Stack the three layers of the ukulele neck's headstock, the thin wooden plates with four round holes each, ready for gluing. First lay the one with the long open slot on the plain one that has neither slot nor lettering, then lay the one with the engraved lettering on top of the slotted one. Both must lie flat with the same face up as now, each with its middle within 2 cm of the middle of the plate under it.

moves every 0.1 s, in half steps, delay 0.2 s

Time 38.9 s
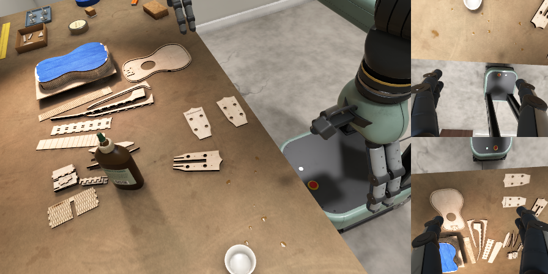C551 R474579418500600500536500407126t500425646i512574647m488574647e497525427 L545590309500600500465500594126t500575645i512426647m488426647e563534325

R500498500 L500498500
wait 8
L499500503500502500500t500499500i500501500m500501500
L488504508500512500500t500488500i500512500m500512500
R499498504 L471508516500528500500
L454516526500554500500t500489500i500511500m500511500
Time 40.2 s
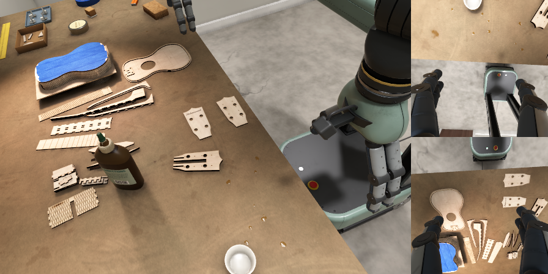C551 R474579418500600500536500407126t500425646i512574647m488574647e497525427 L545590309500600500465500594126t500575645i512426647m488426647e563534325

L439522532500578500500t500492499i500511499m500511499
R499500504 L430526537500594500500t500494500i500511500m500511500
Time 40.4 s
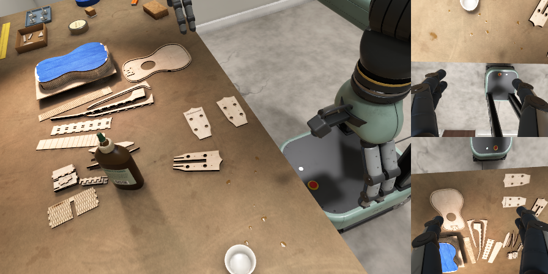C551 R474579418500600500536500407126t500425646i512574647m488574647e497525427 L543590310500600500470500595114t500566646i512435647m488435647e561535326

R499500504 L426526539500602500500t500494500i500511500m500511500
R497500505 L426524539500604500500t500494500i500512499m500512499
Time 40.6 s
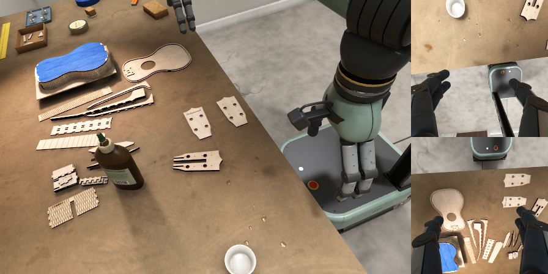C551 R474579418500600500536500407126t500425646i512574647m488574647e497525427 L537593313500600500496500600101t500560646i512442647m488442647e555537329

R497498505 L428526538500604500500t500493500i500512496m500512496
L428526538501604502500t500492500i500512491m500512491
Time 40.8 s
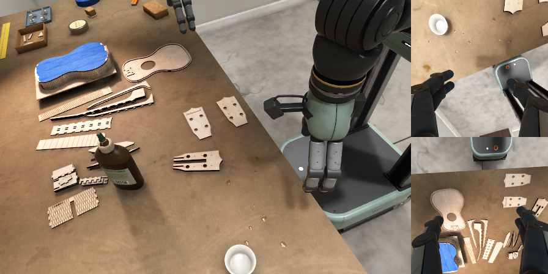C551 R474579418500600500536500407126t500425646i512574647m488574647e497525427 L532595315500600500517500598093t500558646i512447647m488447647e552538330

R499498504 L426526539501604502500t500492500i500507494m500507494
R499498504 L426526539501604502500t500491497i500505493m500505493
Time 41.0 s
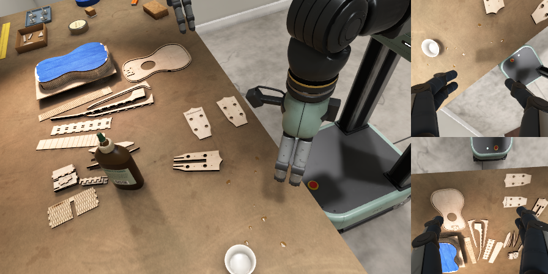C551 R474579419500600500536500407126t500425646i512574647m488574647e496525428 L526597318501600500546500589082t500554646i512455645m488455645e547540332

R499498504 L426526539500604500500t500491494
R499498504 L426526539500606500500t500491490
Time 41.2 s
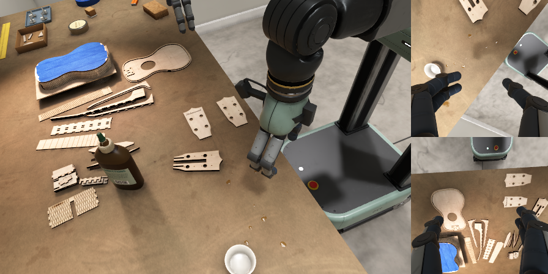C551 R474579419500600500535500407126t500425646i512574647m488574647e496525428 L520599322500600500570500572070t500549646i512462640m488462640e541542334

R499498504 L426526539500606500500t500494497i500502498m500502498
R499498504 L428526538500606500500t500493503i500506498m500506498
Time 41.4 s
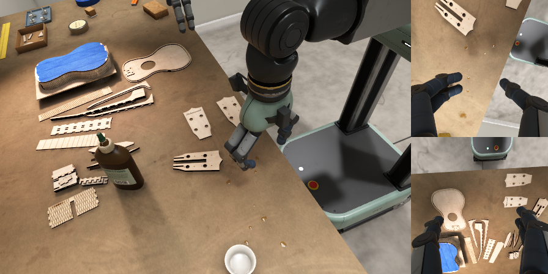C551 R474579419500600500535500407126t500425646i512574647m488574647e496525428 L513602326500600500591500541061t500542642i512464637m488464637e533544338

R499498504 L429526540500604500500t500501501i500499500m500499500
L429526540501604502500t500498497i500499500m500499500
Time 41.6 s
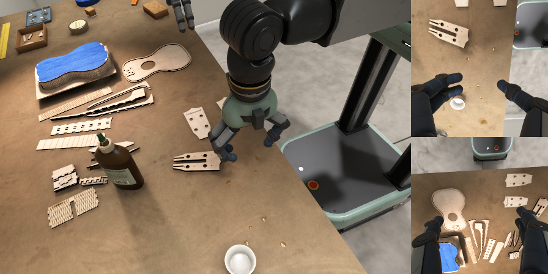C551 R473579420500600500535500407126t500425646i512574647m488574647e496525429 L506604329500600500599500512056t500538639i512465636m488465636e527546340

R499498504 L428526538501604502500t500496496i500502500m500502500
L428528538501606502500t500500495i500499500m500499500
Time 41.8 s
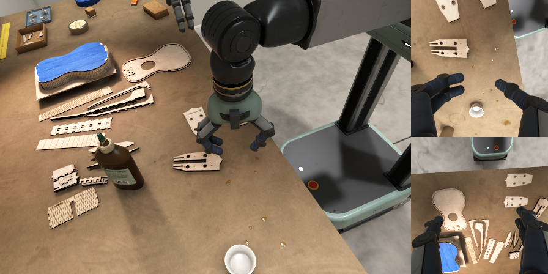C551 R473579420500600500535500407126t500425646i512574647m488574647e496525429 L502606331501600500599499490052t500536641i512467635m488467635e525547342

R499498504 L430534535500606500500
L434542536500606500500i500497500m500497500
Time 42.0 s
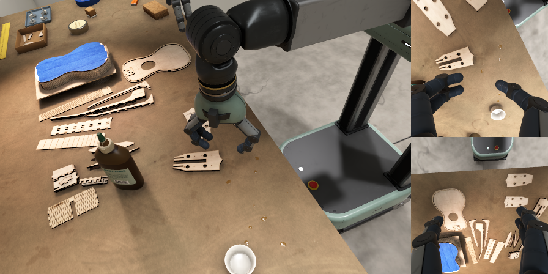C551 R473579420500600500536500407126t500425646i512574647m488574647e496525429 L496608334500600500592500461052t500535638i512466635m488466635e519549344

R499498504 L441550532500604500500
L452560526500602500500
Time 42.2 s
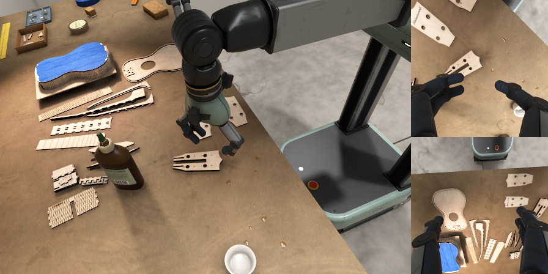C551 R473579421500600500536500407126t500425646i512574647m488574647e496525429 L490611338500600500576500435052t500535636i512466635m488466635e514551346

R499498504 L463568521500596500500
L477568512500578500500
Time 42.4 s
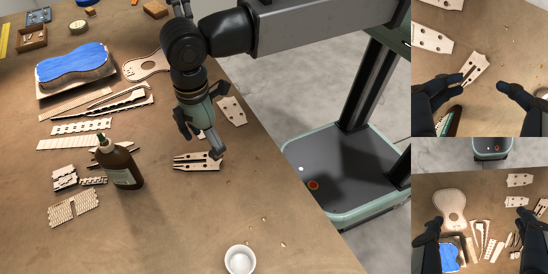C551 R473579421500600500536500407126t500425646i512574647m488574647e496525430 L484616341500600500547500412055t500537635i512465635m488465635e506557349

L487562506501558502500
L497546503501534502500
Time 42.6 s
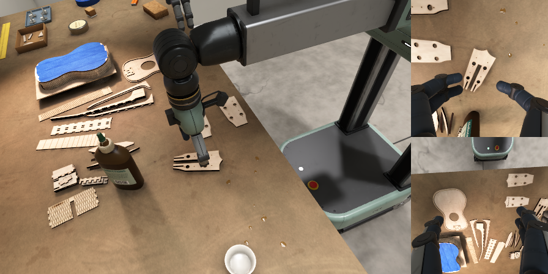C551 R473579421500600500536500407126t500425646i512574647m488574647e496525430 L481621342500600500528500404056t500537635i512464635m488464635e505559350

L501532502
L502516499500504500500
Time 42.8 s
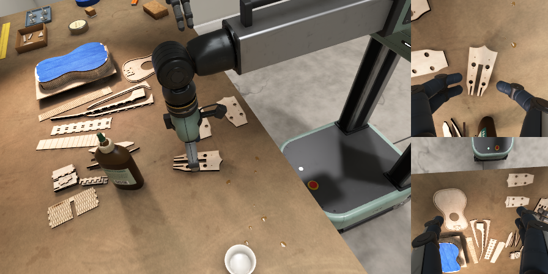C551 R473579421500600500536500407126t500425646i512574647m488574647e496525430 L480626343500600500509500400056t500537635i512464635m488464635e503564350

hold
hold
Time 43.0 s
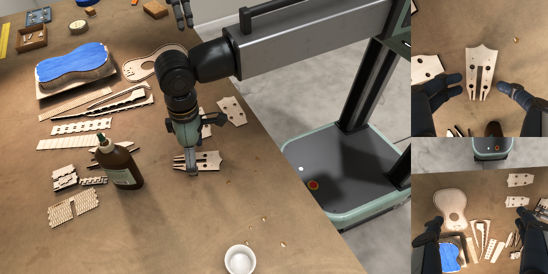C551 R473579421500600500536500407126t500425646i512574647m488574647e496525430 L480630343500600500502500400056t500537635i512464635m488464635e504567350

hold
hold
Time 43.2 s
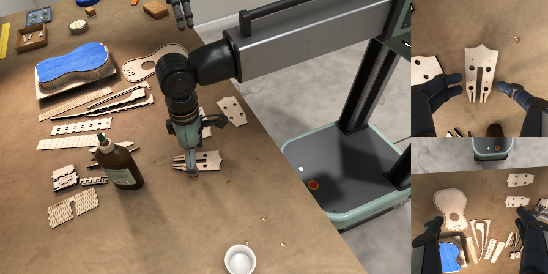C551 R473579421500600500536500407126t500425646i512574647m488574647e496525430 L480631343500600500502500400056t500537635i512464635m488464635e504568350

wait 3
L501496502
hold
hold
L500500500
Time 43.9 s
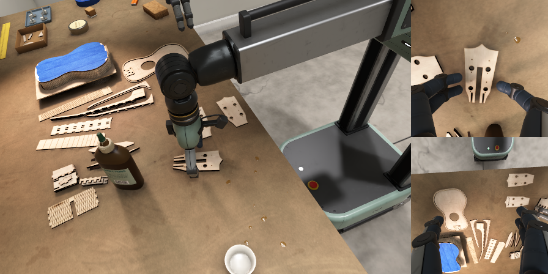C551 R473579421500600500536500407126t500425646i512574647m488574647e496525430 L480631343500600500502500400056t500537635i512464635m488464635e504568350

L500504500
L500508500
L500510500
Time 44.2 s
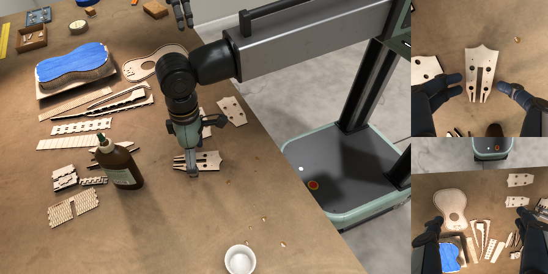C551 R473579421500600500536500407126t500425646i512574647m488574647e496525430 L480630343500600500502500400056t500537635i512464635m488464635e504568350

L501512502
L501512502
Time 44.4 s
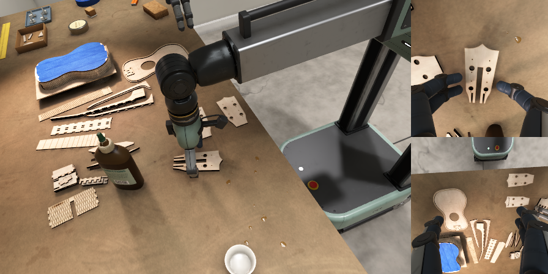C551 R473579421500600500536500407126t500425646i512574647m488574647e496525430 L480631343500600500502500400056t500537635i512464635m488464635e503568350

L501510502
L500510500
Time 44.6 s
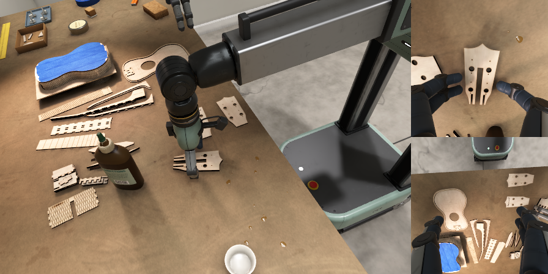C551 R473579421500600500536500407126t500425646i512574647m488574647e496525430 L480633343500600500502500400056t500537635i512464635m488464635e503570351

L500510500
L500510500
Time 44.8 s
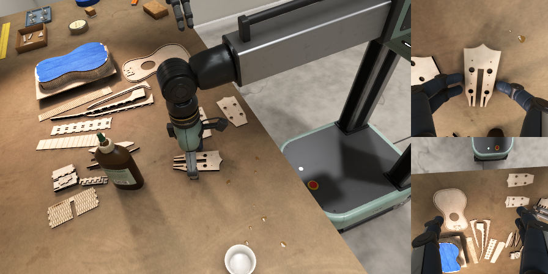C551 R473579421500600500536500407126t500425646i512574647m488574647e496525430 L479634343500600500502500400056t500537635i512464635m488464635e503571351

L500498500
hold
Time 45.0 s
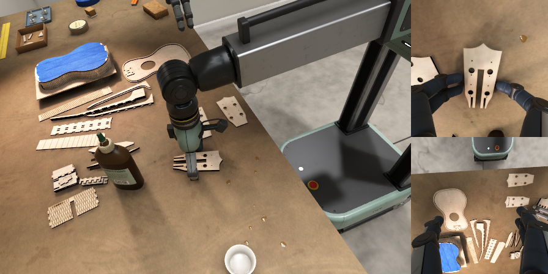C551 R473579421500600500536500407126t500425646i512574647m488574647e496525430 L479634343500600500502500400055t500537634i512464635m488464635e503571351

hold
hold
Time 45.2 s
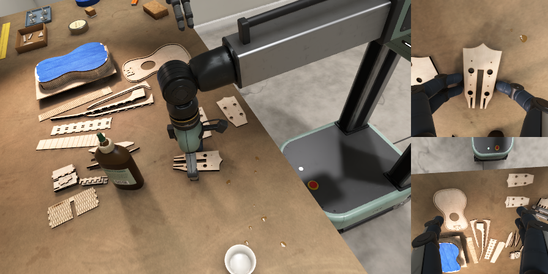C551 R473579421500600500536500407126t500425646i512574647m488574647e496525430 L479634343500600500502500400055t500537634i512464635m488464635e503571351

hold
hold
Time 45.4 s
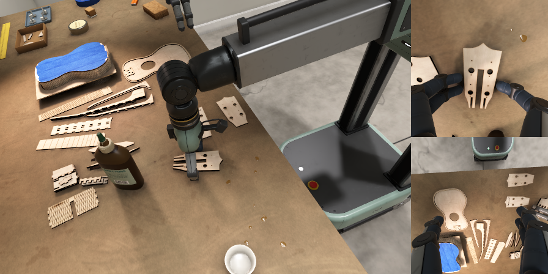C551 R473579421500600500536500407126t500425646i512574647m488574647e496525430 L479634343500600500502500400055t500537634i512464635m488464635e503571351

hold
L500502500
L500504500
hold
Lt500501500
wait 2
L502506499t500495496i500505496m500505496
hold
L500506500i500505496m500505496
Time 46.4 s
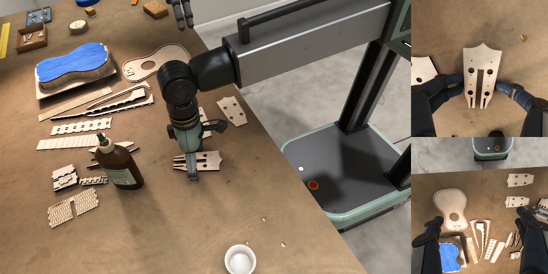C551 R473579421500600500536500407126t500425646i512574647m488574647e496525430 L479634343500600500502500400055t500536634i512464635m488464635e503571351

Lt500499500i500499500m500499500
Lt500501503i500500501m500500501
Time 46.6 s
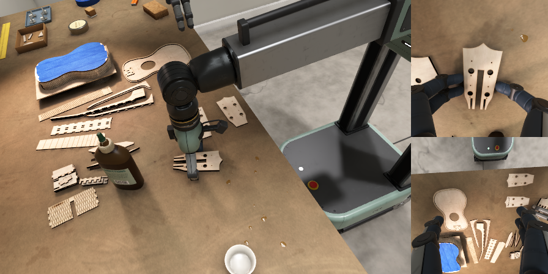C551 R473579421500600500536500407126t500425646i512574647m488574647e496525430 L479635343500600500502500400049t500533631i512468632m488468632e503572350

Lt500499502i500502500m500501500
Lt500498502m500502500
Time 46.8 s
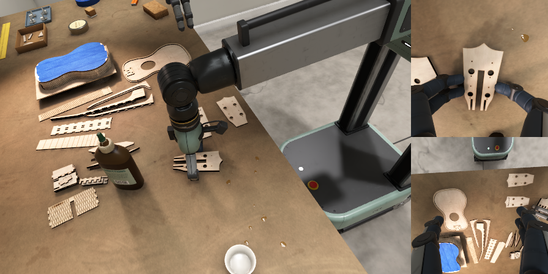C551 R473579421500600500536500407126t500425646i512574647m488574647e496525430 L479635343500600500502500400048t500533630i512468631m488468631e503572350

Lt500497499i500503498m500503498
hold
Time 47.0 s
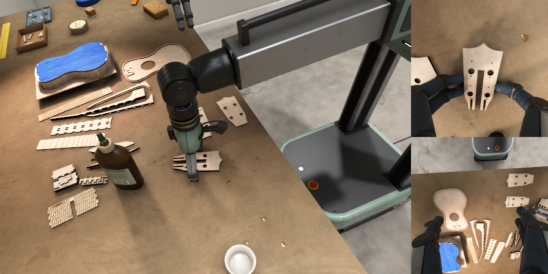C551 R473579421500600500536500407126t500425646i512574647m488574647e496525430 L479635343500600500502500400049t500534632i512468632m488468632e503572350

hold
L503496501t500497498i500503499m500502499
L503490501
L503480501
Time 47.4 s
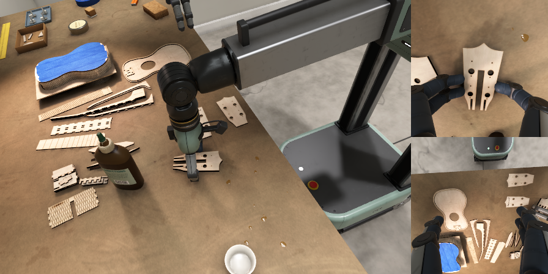C551 R473579421500600500536500407126t500425646i512574647m488574647e496525430 L479635343500600500502500400047t500533631i512469631m488469631e503572351

L501472502500498500500t500497499m500502500
L503464503500488500500t500497499m500503500
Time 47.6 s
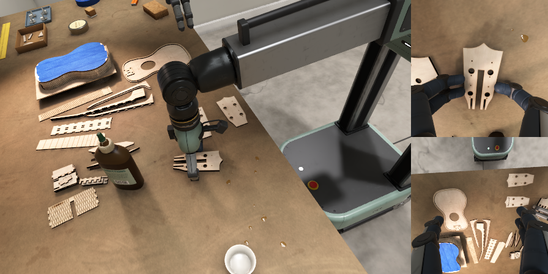C551 R473579421500600500536500407126t500425646i512574647m488574647e496525430 L480634343500600500502500400045t500532630i512470630m488470630e503571351

L504460507500474500500m500503499
L509462514500450500500t500496498i500503499m500504498
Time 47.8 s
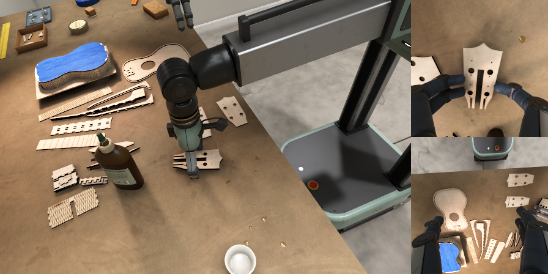C551 R473579421500600500536500407126t500425646i512574647m488574647e496525430 L480633343500600500503500400045t500532630i512470630m488470630e503570351

L513468521500426500500t500495498i500504499
L517476526502410499500
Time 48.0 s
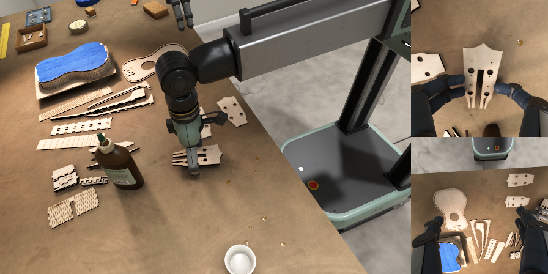C551 R473579421500600500536500407126t500425646i512574647m488574647e496525430 L480629344500600500510500401045t500532630i512470631m488470631e504567351

L520480529502400499500
L521486531500396500500
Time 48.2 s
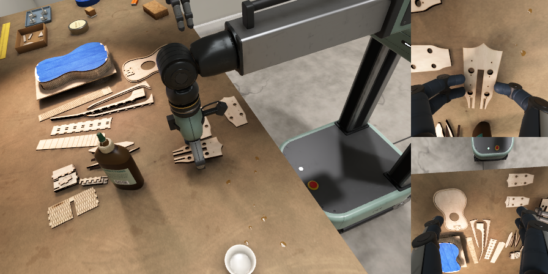C551 R473579421500600500536500407126t500425646i512574647m488574647e496525430 L481627346500600500532500405045t500532630i512470630m488470630e505565352

L521492533500396500500
L522496535500396500500
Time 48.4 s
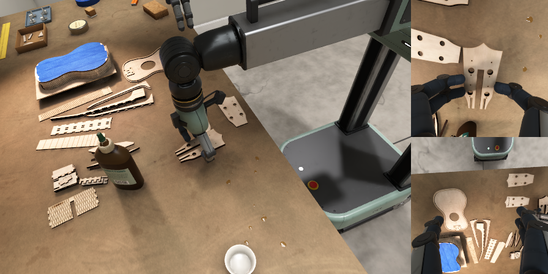C551 R473579421500600500536500407126t500425646i512574647m488574647e496525430 L483625349500600501563500422045t500532630i512470630m488470630e507563355

L522498535500396500500
L521498533500394500500
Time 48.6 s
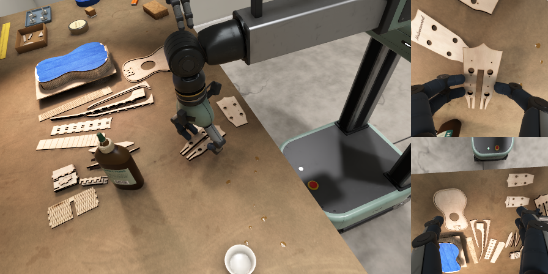C551 R473579421500600500536500407126t500425646i512574647m488574647e496525430 L484625351500600500579500438045t500532630i512470630m488470630e508563357

L521498533500394500500
L521498533502398499500
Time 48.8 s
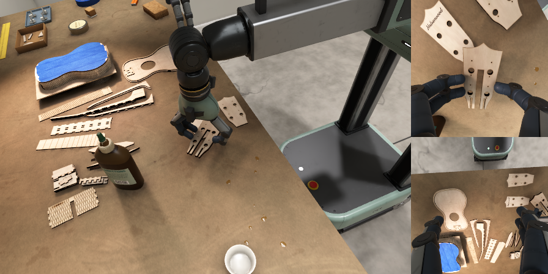C551 R473579421500600500536500407126t500425646i512574647m488574647e496525430 L486625354500600500593500464045t500532630i512470630m488470630e510563359

L522498535502404499500
L521498531502422499500
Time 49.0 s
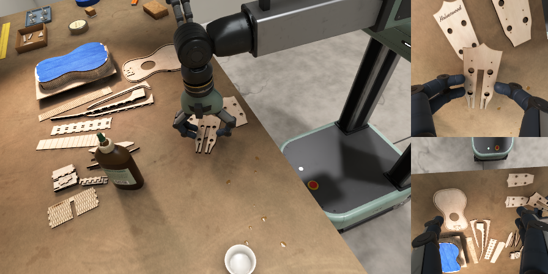C551 R473579421500600500536500407126t500425646i512574647m488574647e496525430 L488625356500600500600500493045t500532630i512470630m488470630e512563362

L517498528500444500500
L512498517500468500500
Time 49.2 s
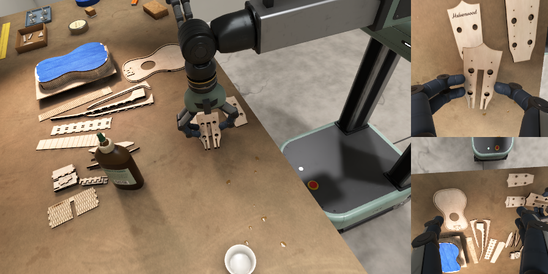C551 R473579421500600500536500407126t500425646i512574647m488574647e496525430 L489625359500600501598500520045t500532630i512470630m488470630e514563364

hold
hold
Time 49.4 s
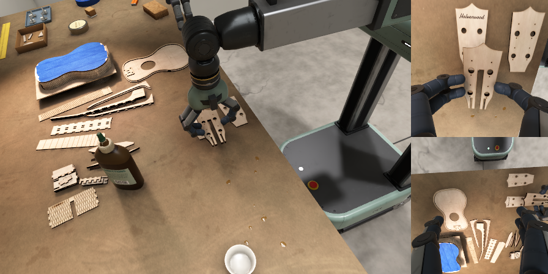C551 R473579421500600500536500407126t500425646i512574647m488574647e496525430 L491625361500600501594500535045t500532630i512470630m488470630e515563366

Li500503500m500505498
hold
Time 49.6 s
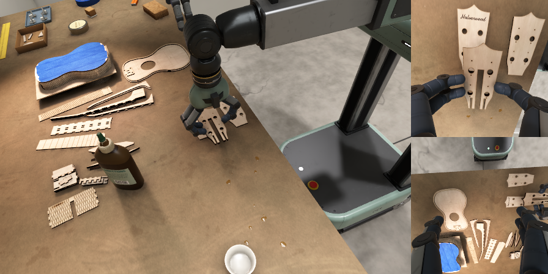C551 R473579421500600500536500407126t500425646i512574647m488574647e496525430 L491625362500600500592500539045t500532630i512470630m488470630e516563367

hold
L508500512
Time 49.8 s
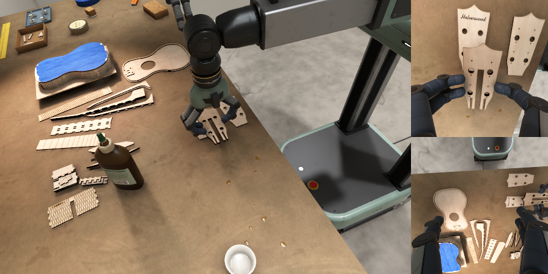C551 R473579421500600500536500407126t500425646i512574647m488574647e496525430 L491625362500600501592500539045t500532630i512470631m488470630e516563367

L517502526497500499500
L527504544
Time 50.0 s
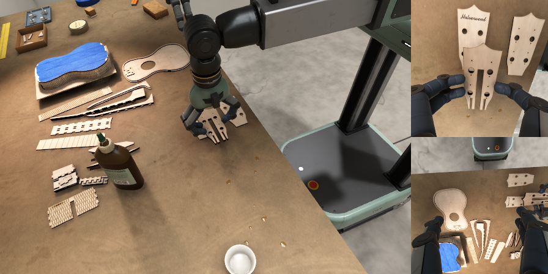C551 R473579421500600500536500407126t500425646i512574647m488574647e496525430 L491625362500600501592500539045t500532630i512470631m488470630e516563367

L535504556
L539506561500498500500
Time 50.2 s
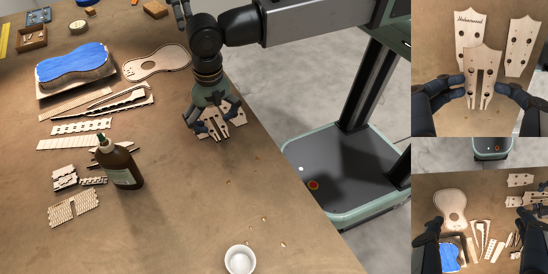C551 R473579421500600500536500407126t500425646i512574647m488574647e496525430 L493625364500600500592500539045t500532630i512470631m488470630e517563368

L541508562
L541510560
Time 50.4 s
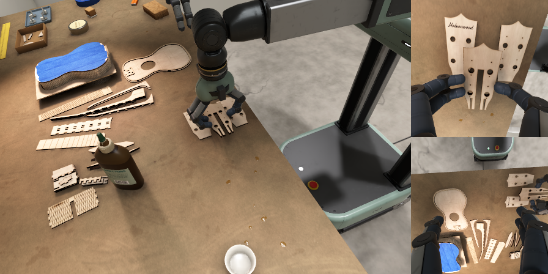C551 R473579421500600500536500407126t500425646i512574647m488574647e496525430 L496626369500600499592500539045t500532630i512470631m488470630e519563372

L537514555
L530518547
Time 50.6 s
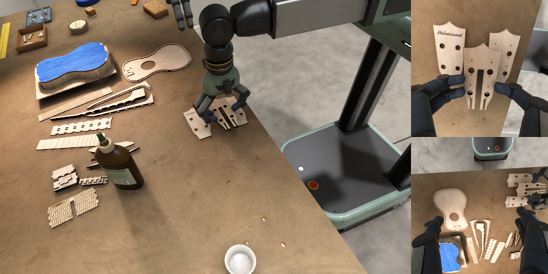C551 R473579421500600500536500407126t500425646i512574647m488574647e496525430 L499627374500600500592500540045t500532630i512470631m488470630e523564377

L524524536502498499500
L516526524
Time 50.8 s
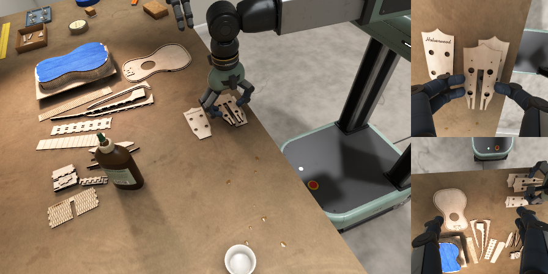C551 R473579421500600500536500407126t500425646i512574647m488574647e496525430 L503628380500600500592500540045t500532630i512470631m488470630e527566382

L509526514
L504520507500500500500
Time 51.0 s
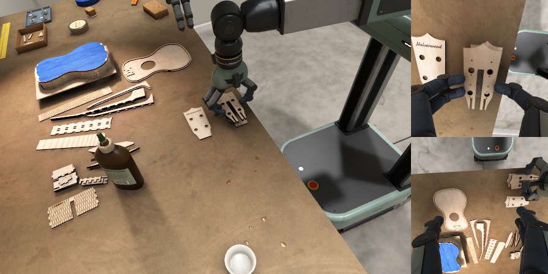C551 R473579421500600500536500407126t500425646i512574647m488574647e496525430 L504630382500600500592500540045t500532630i512470631m488470630e528566383

L503514501
hold
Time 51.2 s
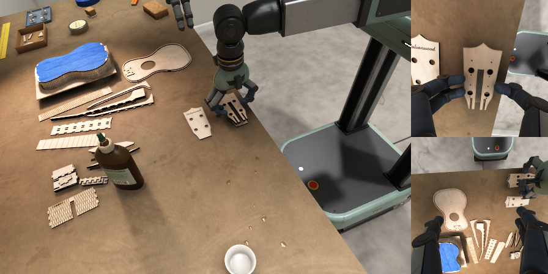C551 R473579421500600500536500407126t500425646i512574647m488574647e496525430 L505633383500600500591500540045t500532630i512470631m488470630e529569385

L500502500
L500500500
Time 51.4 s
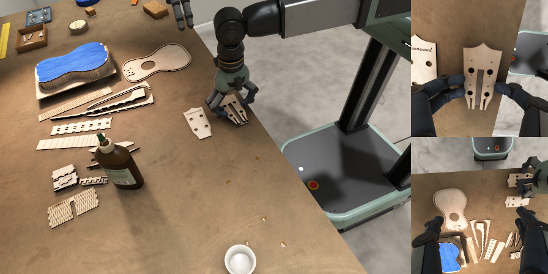C551 R473579421500600500536500407126t500425646i512574647m488574647e496525430 L505634383500600500592500540045t500532630i512470631m488470630e529570385

hold
hold
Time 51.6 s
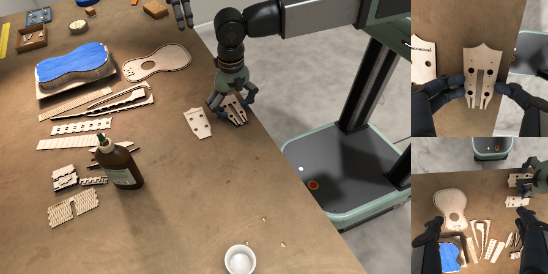C551 R473579421500600500536500407126t500425646i512574647m488574647e496525430 L505634383500600500592500540045t500532630i512470631m488470630e529570385

L500496500t500498499i500501500m500503499
L500492500t500501500i500501500m500501500
L500482500t500502503i500498500m500498501
L500474500t500504506i500496503m500496504
